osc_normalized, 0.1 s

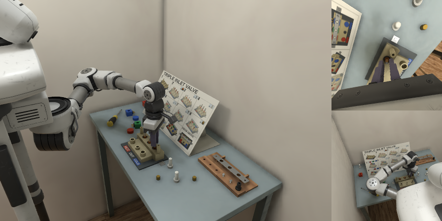R 592 -34 69, 0 0 -100, -77 -64 0, 16. Base. Camera 208 -750 646, 46 76 -47, 86 -51 1

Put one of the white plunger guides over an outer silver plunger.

[0.023, 0.062, 0.062, -0.011, -0.011, 0.035, 0.54, 0.000, 0.000, 0.000]
